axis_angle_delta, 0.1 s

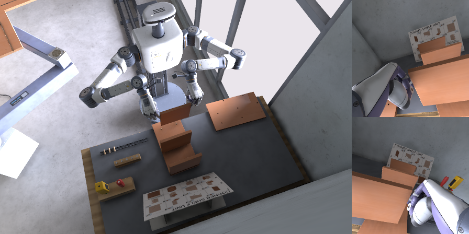R 519 -181 208, 29 28 -91, 94 -26 22, 0, tips 21 44 80, 17 51 125, 6 44 75, -10 40 66, -23 38 59. L 525 12 207, 28 -29 -92, -95 -21 -23, 0, tips 21 -44 80, 17 -50 125, 6 -44 74, -10 -40 66, -22 -39 60. Base. Camera 1088 -311 1412, -40 16 -90, 38 93 0

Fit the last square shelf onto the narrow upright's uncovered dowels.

right position: -0.6 -2.9 -0.3; rotation: 0.41 -0.16 0.90 1.3; thumb: 0.0 0.0 0.0; index: 0.1 -1.0 -0.4; middle: 0.0 0.0 0.0; ring: 0.0 0.0 0.1; little: 0.0 0.0 0.0
left position: -0.6 -4.6 -0.3; rotation: -0.49 -0.10 -0.86 1.3; thumb: 0.0 0.0 0.0; index: 0.3 1.3 -0.6; middle: 0.0 0.0 0.0; ring: 0.0 0.0 0.1; little: 0.0 0.0 0.0
